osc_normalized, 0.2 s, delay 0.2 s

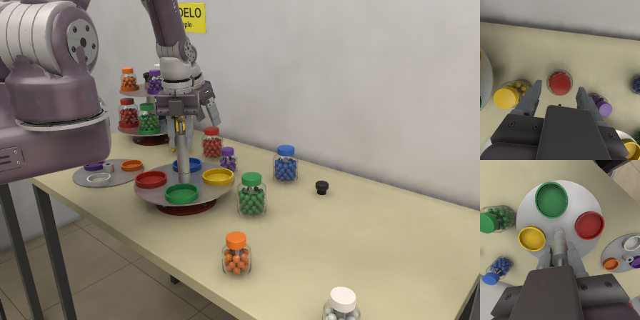R 357 39 163, 0 1 -100, -82 57 0, 29. L 561 262 131, 35 5 -94, 15 -99 0, 70. Base. Camera -46 -817 493, 52 77 -38, 83 -56 -2

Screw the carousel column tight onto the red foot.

[-0.002, -0.002, 0.000, -0.001, 0.000, 0.037, 0.15, 0.000, 0.000, 0.000, 0.000, 0.000, 0.000, -0.48, 0.000, 0.000, 0.000]
